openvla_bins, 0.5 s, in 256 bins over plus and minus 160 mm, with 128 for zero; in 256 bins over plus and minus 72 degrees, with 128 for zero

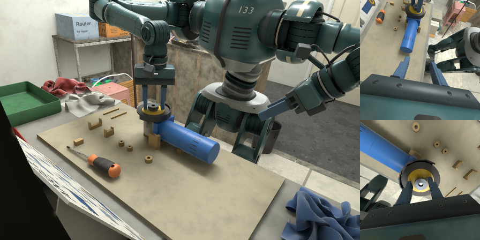R -79 -45 738, -7 88 47, -99 0 -16, 40. L 213 -21 581, -60 38 70, 62 -33 71, 52. Base. Camera 438, 7 -88 -47

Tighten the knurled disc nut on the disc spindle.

128 128 127 135 36 79 92 128 128 128 128 128 128 120 128 128 128
